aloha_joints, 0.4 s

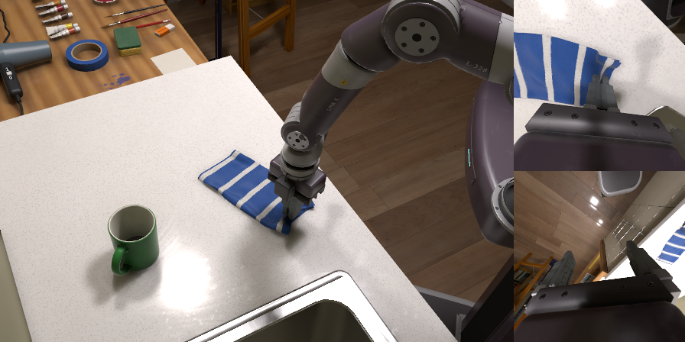R joints 12 0 -1 127 0 53 -12, 326 -244 279, 0 0 -100, 0 100 0, 94. L joints -5 32 36 91 0 21 71, 430 155 14, 0 0 -100, -91 40 0, 4. Torso joints 807. Camera 352 793 857, 15 -64 -76, -96 -29 5
[-0.090, 0.566, 0.637, 1.582, 0.003, 0.361, 1.242, 0.04, 0.203, 0.005, -0.012, 2.224, -0.001, 0.926, -0.203, 1.00, 0.807]

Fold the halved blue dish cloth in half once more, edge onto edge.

[-0.094, 0.553, 0.628, 1.585, 0.001, 0.380, 1.247, 0.04, 0.202, 0.005, -0.013, 2.223, -0.001, 0.927, -0.202, 1.00, 0.807]
